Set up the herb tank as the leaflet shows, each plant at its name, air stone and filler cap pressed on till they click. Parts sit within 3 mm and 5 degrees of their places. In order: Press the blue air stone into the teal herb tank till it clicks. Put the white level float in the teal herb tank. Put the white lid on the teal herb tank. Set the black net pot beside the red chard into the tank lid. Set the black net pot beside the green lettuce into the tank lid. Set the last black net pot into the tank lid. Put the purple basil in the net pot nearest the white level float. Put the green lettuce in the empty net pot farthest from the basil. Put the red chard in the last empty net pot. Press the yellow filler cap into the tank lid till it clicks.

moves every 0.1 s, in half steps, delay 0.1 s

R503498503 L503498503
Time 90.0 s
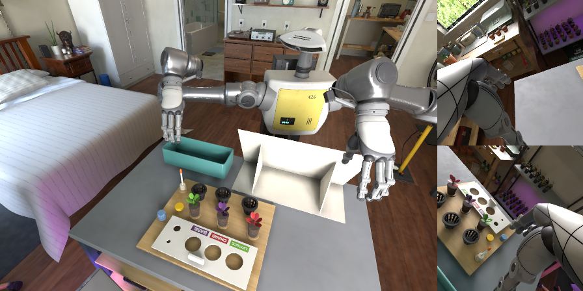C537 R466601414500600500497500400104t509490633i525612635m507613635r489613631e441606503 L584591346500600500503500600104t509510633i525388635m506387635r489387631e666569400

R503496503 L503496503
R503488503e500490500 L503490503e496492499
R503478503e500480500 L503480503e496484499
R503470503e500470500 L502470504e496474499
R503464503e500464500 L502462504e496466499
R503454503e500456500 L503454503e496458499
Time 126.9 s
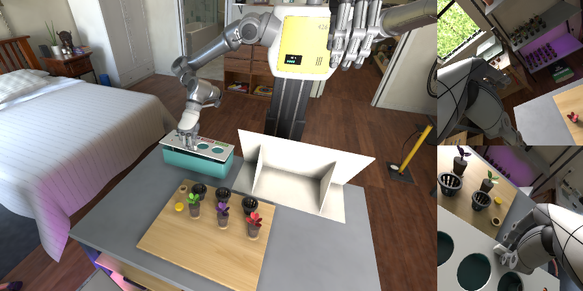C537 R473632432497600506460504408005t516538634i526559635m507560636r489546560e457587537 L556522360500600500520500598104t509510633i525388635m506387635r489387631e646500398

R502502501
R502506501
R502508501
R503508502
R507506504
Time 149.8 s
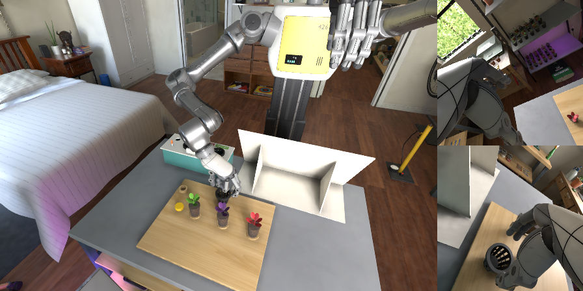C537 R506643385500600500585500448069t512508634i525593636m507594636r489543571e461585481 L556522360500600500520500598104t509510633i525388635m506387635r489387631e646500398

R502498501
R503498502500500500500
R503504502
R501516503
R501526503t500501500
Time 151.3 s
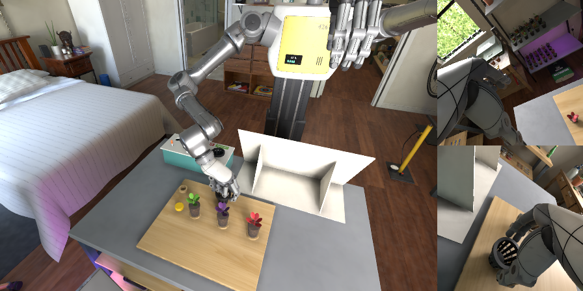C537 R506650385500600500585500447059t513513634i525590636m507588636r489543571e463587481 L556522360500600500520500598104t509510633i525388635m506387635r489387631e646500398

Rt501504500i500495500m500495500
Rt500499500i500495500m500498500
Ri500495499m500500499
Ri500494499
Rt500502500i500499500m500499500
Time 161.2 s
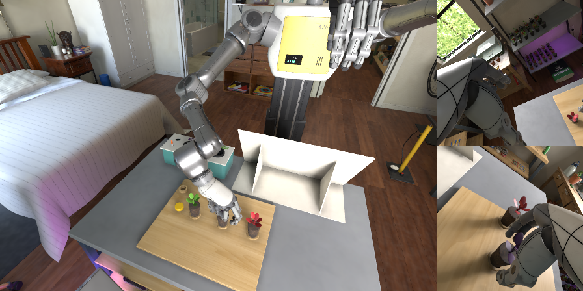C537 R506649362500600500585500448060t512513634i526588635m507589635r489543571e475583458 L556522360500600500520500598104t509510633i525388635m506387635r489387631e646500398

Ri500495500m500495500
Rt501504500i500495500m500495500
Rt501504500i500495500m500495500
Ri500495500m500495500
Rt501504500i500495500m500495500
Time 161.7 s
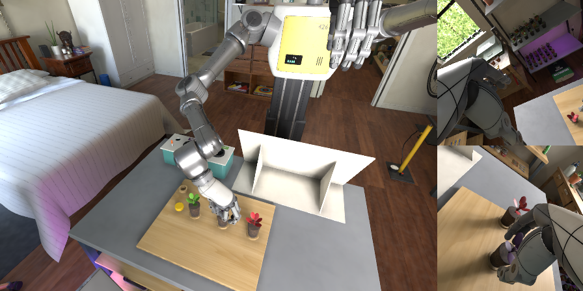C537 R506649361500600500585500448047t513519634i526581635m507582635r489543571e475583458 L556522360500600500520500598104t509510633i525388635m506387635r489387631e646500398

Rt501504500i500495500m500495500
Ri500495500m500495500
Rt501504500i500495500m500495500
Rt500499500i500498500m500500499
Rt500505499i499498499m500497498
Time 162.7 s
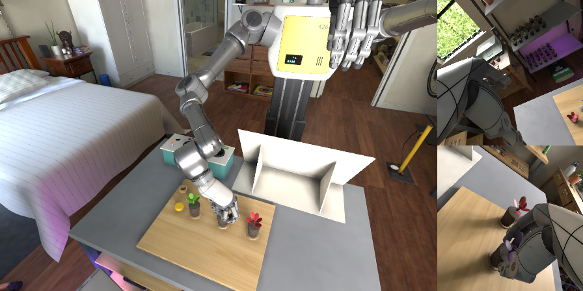C537 R506649361500600500585500448033t514525634i526574635m507575635r489543568e475583458 L556522360500600500520500598104t509510633i525388635m506387635r489387631e646500398

R498422511t501514497r500500497
R492404521t501514497r500501497
R487398539t501514497r500501497
R480406558t501514497r500501497
R470424578t501514497r500501498e442464559
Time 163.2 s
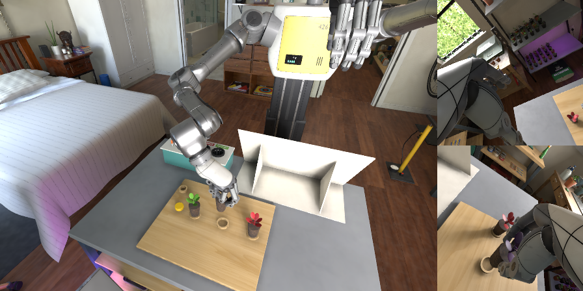C537 R504629365499600500585500447033t514525634i526574635m507575635r489544563e467576463 L556522360500600500520500598104t509510633i525388635m506387635r489387631e646500398

R463438590501500498500t501514497r500501498e440466574
R460458599t501514497r500501499e444470583
R458474603t501514497r500501499
R458486607t500514497
R457494609t500514497
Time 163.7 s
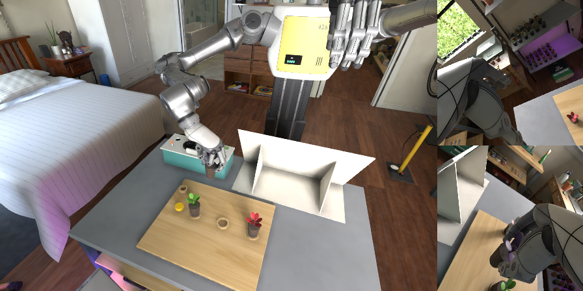C537 R494615388500600499585500447033t514525634i526574635m507575635r489546560e451568484 L556522360500600500520500598104t509510633i525388635m506387635r489387631e646500398

R457498609t500514497
R458500607t500514497
R456502606t500514497
R455502608t500514497
R457506609t500514497
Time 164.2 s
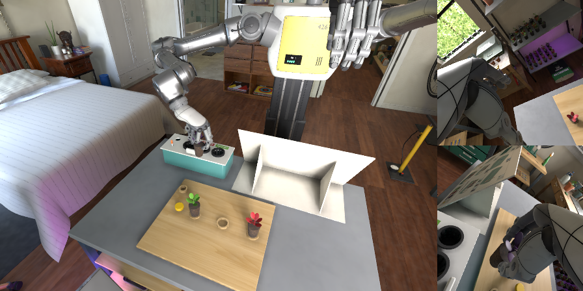C537 R482615415500600499585500447033t514525634i526574635m507575635r489546560e443557512 L556522360500600500520500598104t509510633i525388635m506387635r489387631e646500398

R458510607t500514497
R458518603t500514497
R462528592t500514497e503438558
R475536562t500514497e504476533
R489538531t500514497
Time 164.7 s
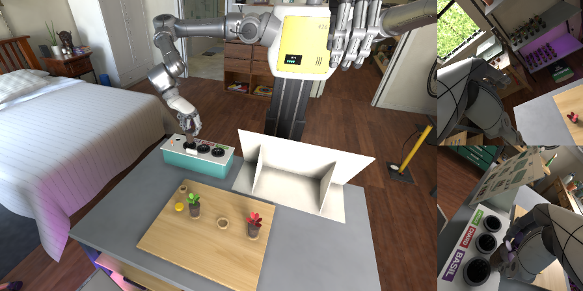C537 R471619442500600499585499447033t514525634i526574635m507575635r489546560e442538534 L556522360500600500520500598104t509510633i525388635m506387635r489387631e646500398

R498524511t500514497
Rt500514497
Rt500514497
Rt500514497m499492498
Rt500514497
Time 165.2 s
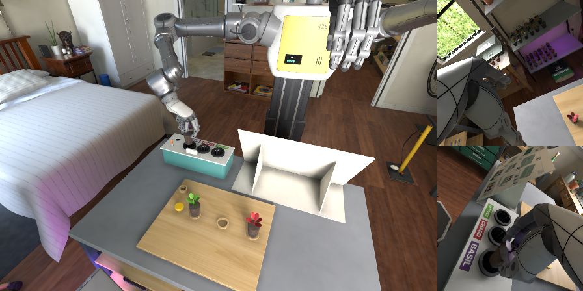C537 R470624445500600500585500447033t514525634i526574635m507575635r489546560e442539536 L556522360500600500520500598104t509510633i525388635m506387635r489387631e646500398

Rt500514497
R501498503t500514497
Rt500514497
R502498504t500514497
Rt500514497
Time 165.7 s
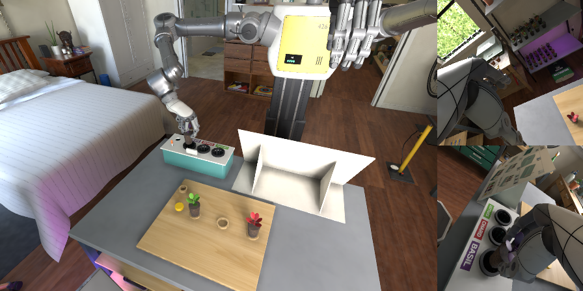C537 R469624445500600500585500447033t514525634i526574635m506575636r489546560e442539536 L556522360500600500520500598104t509510633i525388635m506387635r489387631e646500398

Rt500514497
Rt500514497
R503506502t500514497
R504522500t500514497
R506536501t500514497
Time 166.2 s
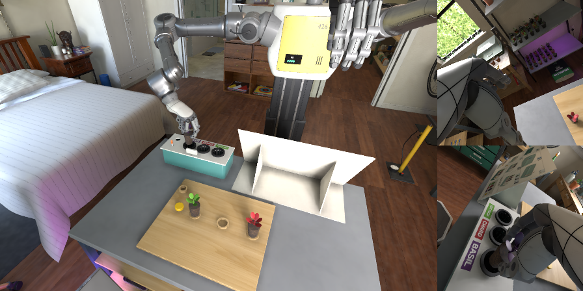C537 R470626446500600500585500447033t514525634i526574635m506575636r489546560e442540536 L556522360500600500520500598104t509510633i525388635m506387635r489387631e646500398

R506544501t500514497
R503540502t500514497
R503532502t499514497
R503518502t500507499i499496499m500496499
Rt500501500i500499500m500499500
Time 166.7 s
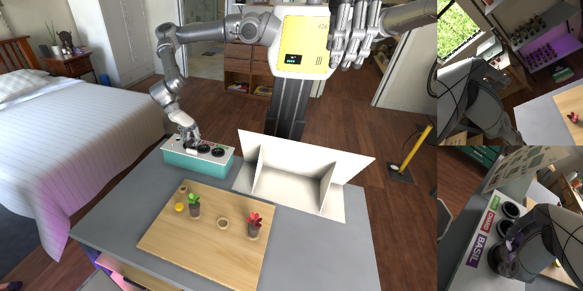C537 R470636445501600500585500447033t514525634i526574635m506575636r489546560e443549536 L556522360500600500520500598104t509510633i525388635m506387635r489387631e646500398

Rt500499500i500501500m500501500
hold
Rt500499500i500501500m500501500
Ri500501500m500501500
Rt499496500i500505500m500505500r500500501
Rt499492500i500510500m500509500r500498505
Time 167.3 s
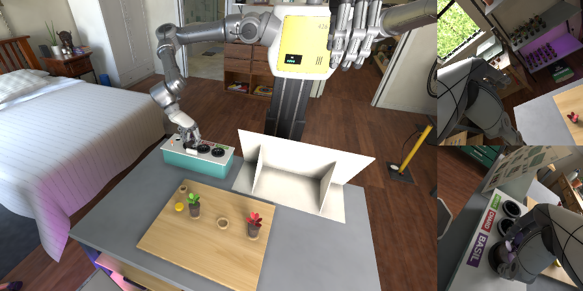C537 R470636445500600500585500447038t514522634i526576636m506577636r489546560e443550536 L556522360500600500520500598104t509510633i525388635m506387635r489387631e646500398

Rt498490500i500512500m500511500r500499506
Rt499492500i500509500m500508500r500499506
Rt499497500r500499506
Rm500502499
Rr500499503
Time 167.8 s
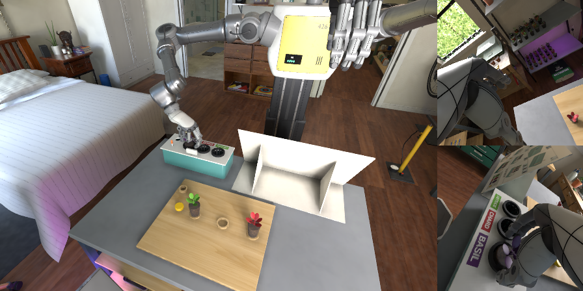C537 R470636445500600500585500447061t512512634i526589636m506589636r489544568e443550536 L556522360500600500520500598104t509510633i525388635m506387635r489387631e646500398

hold
hold
hold
R502476501
R503452499
R504424489
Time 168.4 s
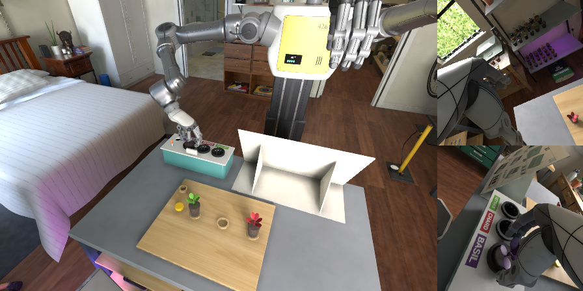C537 R470633445500600500585500447061t512512634i526589636m506590635r489543571e443549536 L556522360500600500520500598104t509510633i525388635m506387635r489387631e646500398

R507408472t500499500i500501500
R511408446
R515424423
R516444405
R517460396m500501500
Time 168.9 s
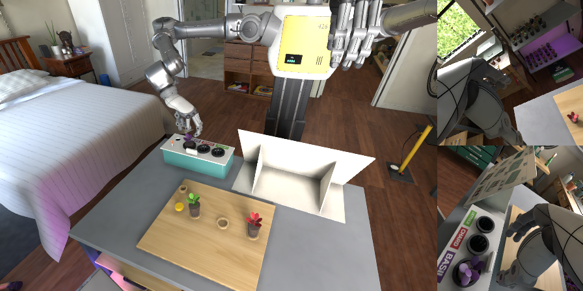C537 R472613432500600500585500447062t512511634i526590636m506590635r489543571e441542529 L556522360500600500520500598104t509510633i525388635m506387635r489387631e646500398

R519476393
R520486391
R521492389
R521500389
R520510391
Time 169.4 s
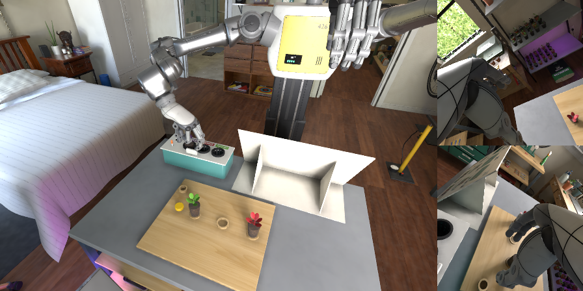C537 R476609403501600501585500448063t512511634i526590636m506591635r489543571e444557503 L556522360500600500520500598104t509510633i525388635m506387635r489387631e646500398

R519522393t500499500i500501500
R518538399
R516554410
R512574428
R509586450m500501500e544534445
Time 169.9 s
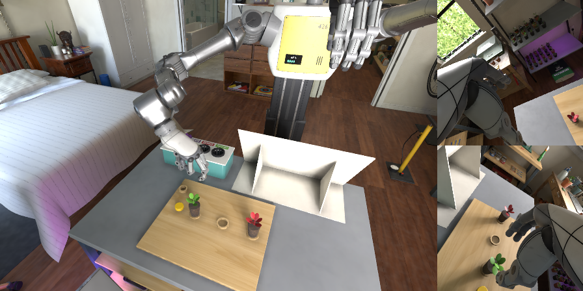C537 R480618376501600501585500448064t512511634i526591636m506591635r489543571e455567476 L556522360500600500520500598104t509510633i525388635m506387635r489387631e646500398

R504578477
R503560495
R501534505
hold
hold
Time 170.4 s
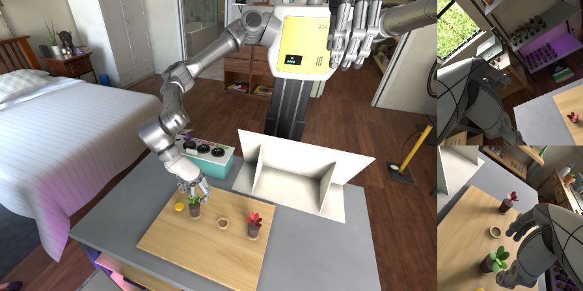C537 R481634371501600501585500448065t512510634i526591636m506592635r489543571e462574468 L556522360500600500520500598104t509510633i525388635m506387635r489387631e646500398

R502498501
hold
R502502501
R502518501
R503536502t500502500i500499500m500499500
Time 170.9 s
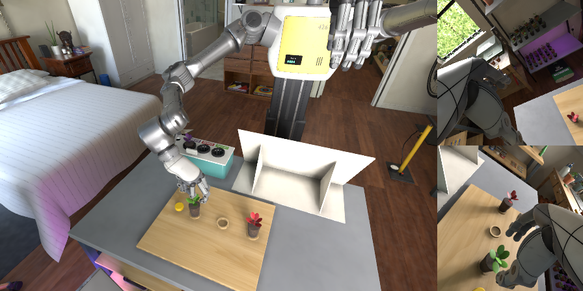C537 R481634371500600500585500447065t512510634i526591636m506592635r489543571e462574469 L556522360500600500520500598104t509510633i525388635m506387635r489387631e646500398

R503550502t500504500
R503556502t500508500i499496500m500496500r500500498
R503550502t500501500i500498500m500498500r500500501
R503536502t500504500i500497500m500497500r500500501
R502516504t500497500i500501500m501500500
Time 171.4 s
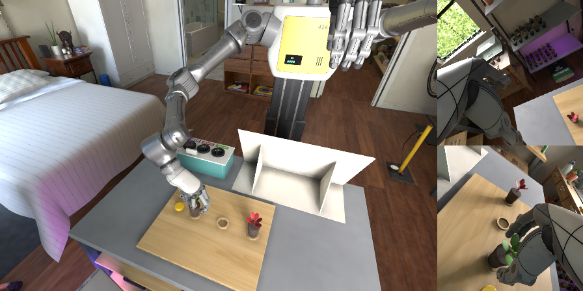C537 R481648371501600500585500447057t513515634i526588636m506589635r489543571e466580467 L556522360500600500520500598104t509510633i525388635m506387635r489387631e646500398

R502504504i500501500
Rm500501500
Rt500502500i500498500m500498500
Rt501505500i500495500m500495500
hold
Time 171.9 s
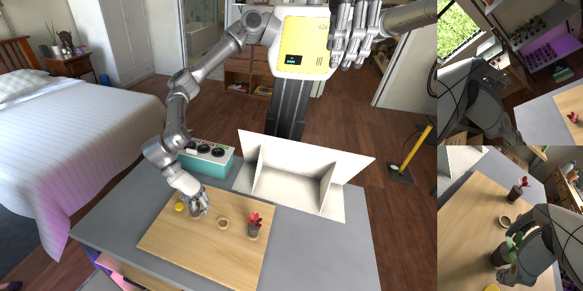C537 R481649371500600500585500447057t513515634i526588636m507588635r489543571e467581467 L556522360500600500520500598104t509510633i525388635m506387635r489387631e646500398

Rt501504500i500495500m500495500
Rt501504500i500494500m500495500
Ri500494500m500495500
Rt501504500i500494500m500495500
Rt501504500i500494500m500495500
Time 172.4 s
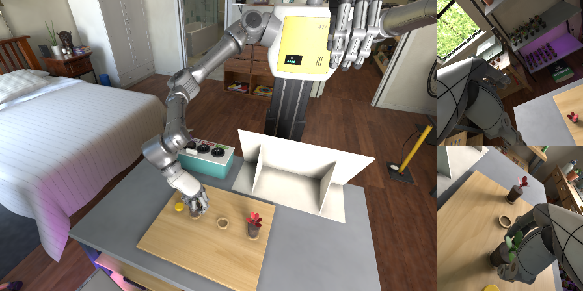C537 R481649371500600500585500447041t514521634i526578636m507579635r489543571e467581467 L556522360500600500520500598104t509510633i525388635m506387635r489387631e646500398

Rt501504500i500494500m500495500
Rt501504500i500494499m500495500
Rt500501500i500498499m499500500
Rt501507499i499496499m500498499r500500499
Rt501514497i499494498m500496498r500500497
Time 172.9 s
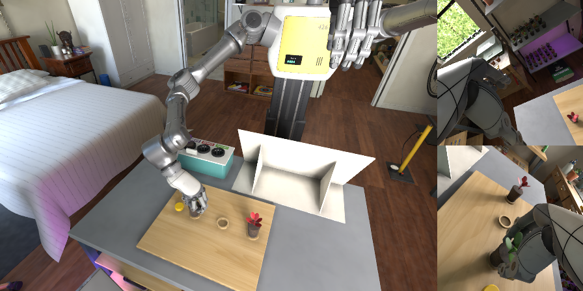C537 R481649371500600500585500447035t514523634i526574635m507575635r489543571e467581467 L556522360500600500520500598104t509510633i525388635m506387635r489387631e646500398

Rt501517496i499491498m500493498
R503492502t501515497r500500497
R503474502t501515497i499490498m500492498r500500497
R502452504t501515497r500500497
R504424509t501515497r500500497
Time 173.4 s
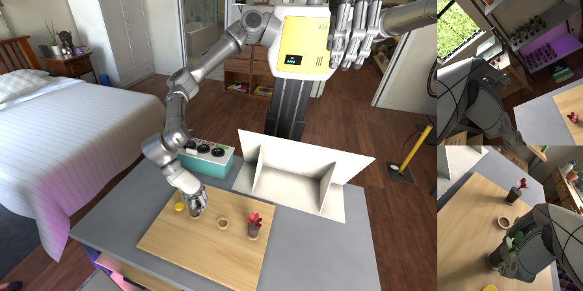C537 R481646371500600500585500447033t514525634i526573636m507574635r489543567e466580467 L556522360500600500520500598104t509510633i525388635m506387635r489387631e646500398

R508404518t501516497r500501497
R514396536t501516497r500501497
R520402553t501516497m499493498r500501497e456456544
R526418574t501516497e456462560
R532438591t501516497r500501498
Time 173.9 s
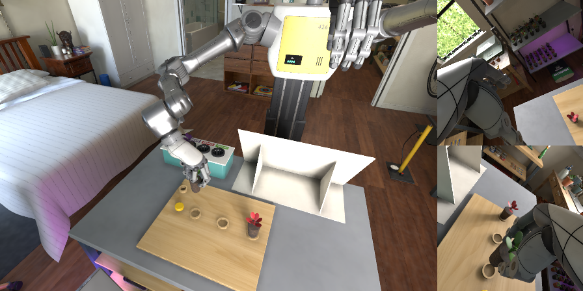C537 R484623379499600499585500447033t514525634i526573636m507574635r489545562e456571476 L556522360500600500520500598104t509510633i525388635m506387635r489387631e646500398

R535460602t501516497
R537476607t501516496r500502499
R537490610t501516496
R539498611t501516496
R539504611t501515497
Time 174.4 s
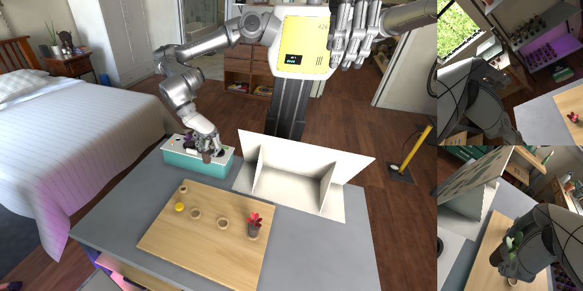C537 R492615405499600499585500447032t514525634i526573636m507574635r489547560e446564499 L556522360500600500520500598104t509510633i525388635m506387635r489387631e646500398

R537510610t501515497
R536520605t501515497
R533530594t501516497
R523538563t501516497
R512538530t501516496
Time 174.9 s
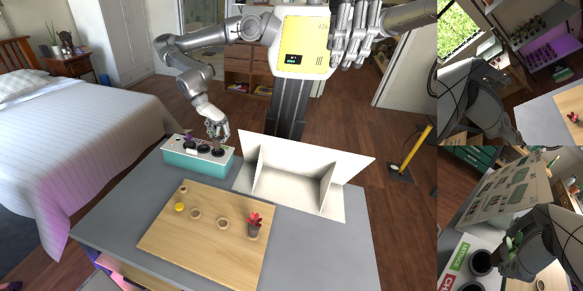C537 R501620431500600500585500447032t514525634i526573636m507574635r489547560e443558520 L556522360500600500520500598104t509510633i525388635m506387635r489387631e646500398

R506526510t501516496
Rt501516496m500493497
Rt501515497
Rt501515497
R503500502t501516497
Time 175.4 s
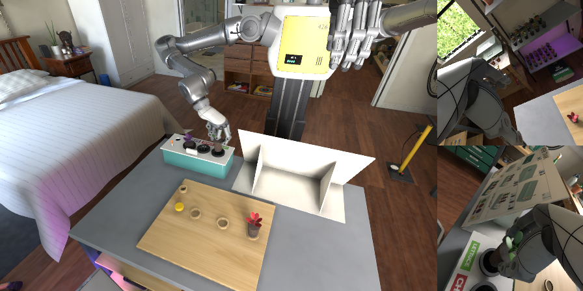C537 R501625433500600500585500447032t514525634i526573636m507574635r489547560e444560523 L556522360500600500520500598104t509510633i525388635m506387635r489387631e646500398

R502514501t501516497i498491498
R502528501t501516497
R502540501t501516497
R503544502t501516497
R503536502t501516497
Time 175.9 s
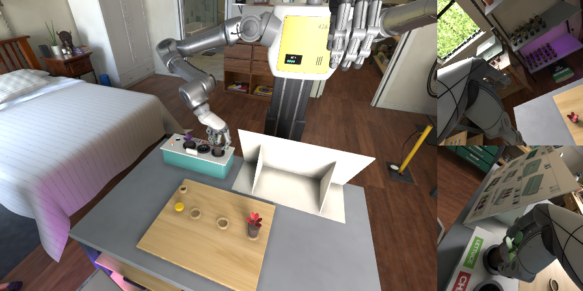C537 R501632433500600500585500447033t514525634i526573636m507574635r489547560e445564523 L556522360500600500520500598104t509510633i525388635m506387635r489387631e646500398

R502524504t500512497i499493498m500495498
R502510504t500504499i500498499m500498499
R503502502t500499500i500501500m500501500
hold
Rt500499500i500501500m500501500
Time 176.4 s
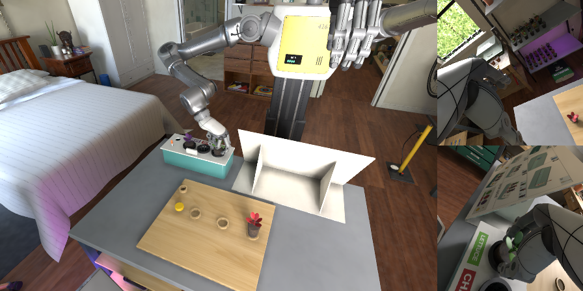C537 R501637433500600500585500447035t514523634i526575636m507575635r489547560e446568523 L556522360500600500520500598104t509510633i525388635m506387635r489387631e646500398

Ri500501500m500501500
Rt500497500i500503500m500503500
Rt499495500i500508500m500506500r500499503
Rt499492500i500510500m500509500r500497506
Rt499491500i500511500m500511500r500497507
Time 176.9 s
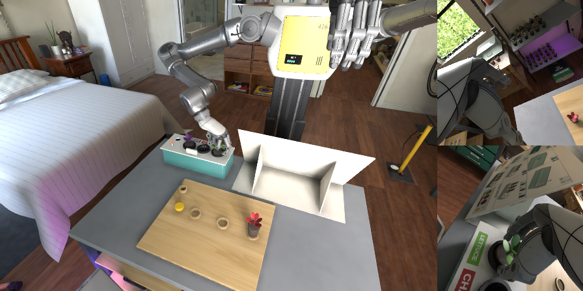C537 R501636433500600500585500447045t513519634i526581636m507581635r489546562e446568523 L556522360500600500520500598104t509510633i525388635m506387635r489387631e646500398

Rt499494500r500498507
Rm500504500
Rr500500503
hold
Rr500500501
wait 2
R502476501
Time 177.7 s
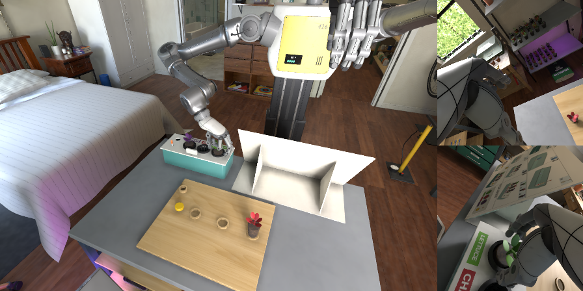C537 R501636433500600500585500447062t512512634i526590636m507590635r489543571e446568523 L556522360500600500520500598104t509510633i525388635m506387635r489387631e646500398

R499452495
R485438470
R471440443
R464460416
R468482400
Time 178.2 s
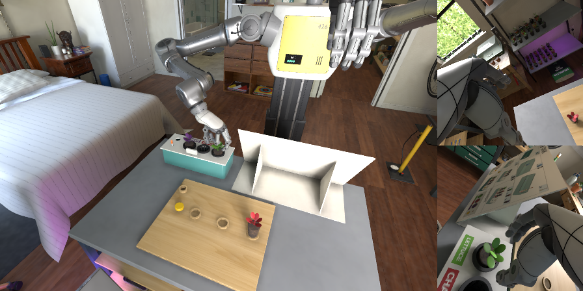C537 R498626427500600500585500447062t512512634i526590636m507590635r489543571e444562518 L556522360500600500520500598104t509510633i525388635m506387635r489387631e646500398

R492494391
R518496390t500499500i500501500m500501500
R541496394
R554496400
R566496404
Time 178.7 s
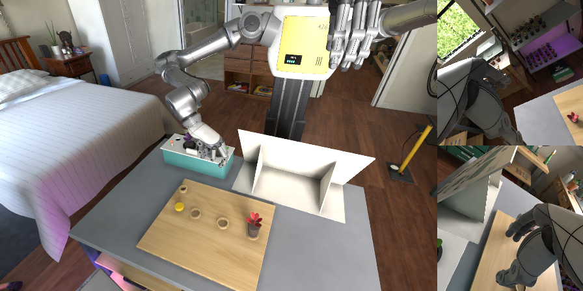C537 R497624399501600501585500448063t512511634i526590636m507590635r489543571e450571493 L555522360500600500520500598104t509510633i525388635m506387635r489387631e646500398

R569498406
R571500407
R571502407i500501500
R573504408
R572510410
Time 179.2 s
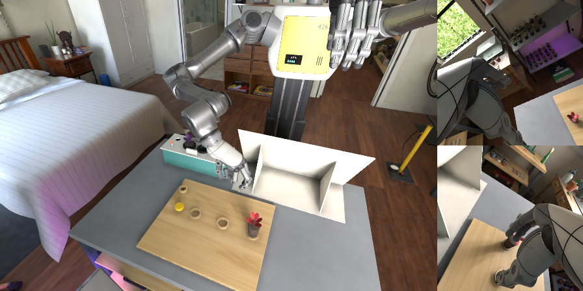C537 R514624374501600501585500448063t512511634i526591636m507591635r489543571e464576467 L556522360500600500520500598104t509510633i525388635m506387635r489387631e646500398

R570520413
R562530423496502502500t500499500m500501501
R542540448m500501501
R521542475m500501500
R508530495
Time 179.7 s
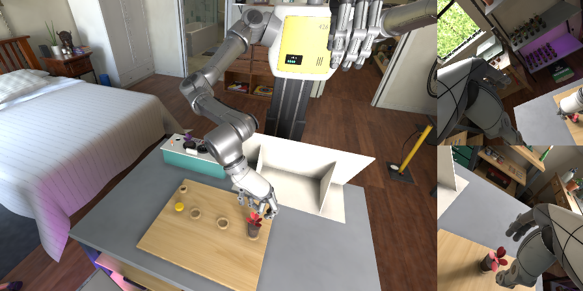C537 R529630353500600501585501447065t512510634i526591636m507592636r489543571e482578448 L556522360500600500520500598104t509510633i525388635m506387635r489387631e646500398

hold
hold
hold
R502518504
R501538505t500501500i500499500m500498500
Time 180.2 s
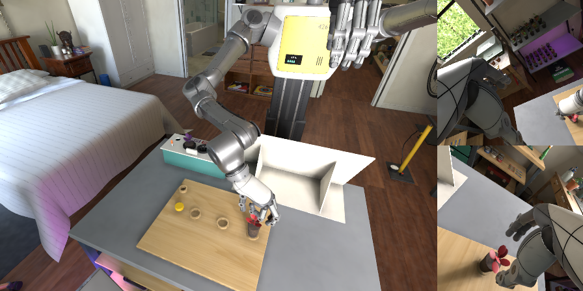C537 R530634352500600500585500447065t512510634i526591636m507592635r489543571e484580447 L556522360500600500520500598104t509510633i525388635m506387635r489387631e646500398

R501552505t500502500m500499500
R502552504t500507500i499497500m500496500r500500498
R502546504t500502500i500498500m500498500r500500501
R501534503t500503500m500497500r500500501
R501516503t500498500m499500500
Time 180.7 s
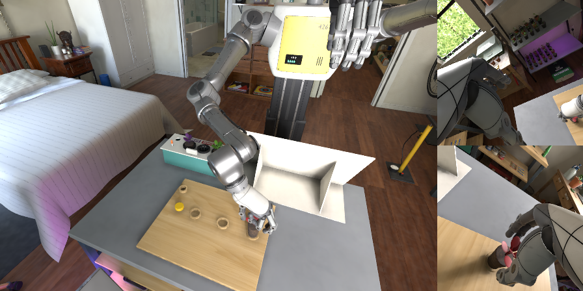C537 R530647352500600500585500447058t513515634i525589636m507589635r489543570e488584448 L556522360500600500520500598104t509510633i525388635m506387635r489387631e646500398

R503504502m499500500
Rm500501500
Rt500502500i500499500m501498500
Rt501504500i500495500m501495500
Rt501504500m500495500
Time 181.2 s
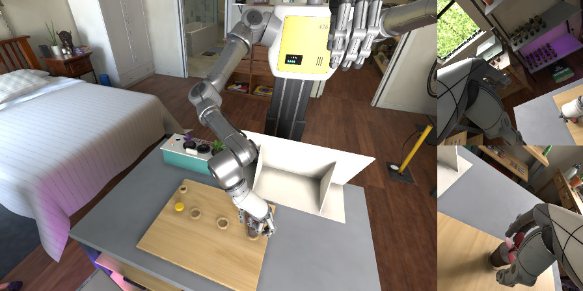C537 R530649352500600500585500447059t512513634i526589636m507588635r489543571e489585448 L556522360500600500520500598104t509510633i525388635m506387635r489387631e646500398

Rt501504500i500495500m500495500
Rt501504500i500494500m500495500
Rt501504500i500494500m500495500
Rt501504500i500494500m500495500
Rt501504500i500493500m500495500
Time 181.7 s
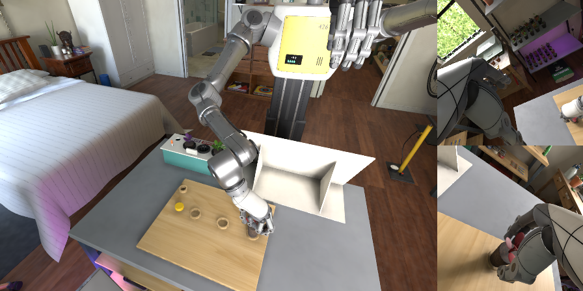C537 R530649352500600500585500447044t513520634i526580636m507580635r489543572e489585448 L556522360500600500520500598104t509510633i525388635m506387635r489387631e646500398

Rt501504500i500493500m500495500
Rt501505500i500493500m500495500
Rt500502499i499497499m500499499
Rt501508498i499495498m500497498r500500499
Rt501514497i499493498m499494498r500500497
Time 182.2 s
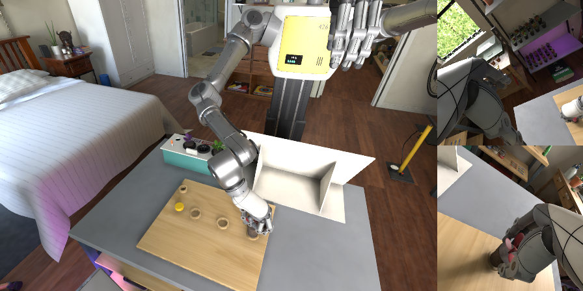C537 R530649352500600500585500447035t514523634i526573636m507575635r489543571e489585448 L556522360500600500520500598104t509510633i525388635m506387635r489387631e646500398

Rt501517497i499491498m499493498
R502494504t501516497r500500497
R502474504t501515497i498490498m500492498r500500497
R502450504t501515497r500500497
R501420503500504500500t501515497r500500497
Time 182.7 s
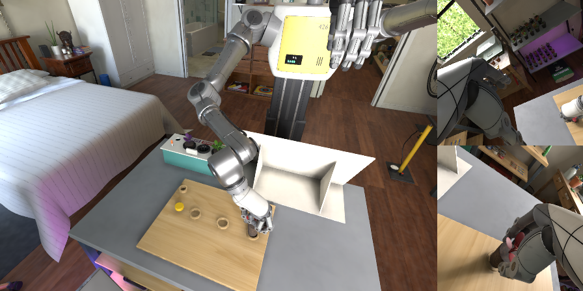C537 R530646352500600500585500447033t514525634i526573636m506574635r489543567e488585448 L556522360500600500520500598104t509510633i525388635m506387635r489387631e646500398

R500398504500508500500t501515497i499490497r500501497e468460495
R496384507500514500500t501515497r500501497
R489382510500518500500t500515497r500501497
R476390521501520498500t500515497
R461404535501520498500t500515497r500501498
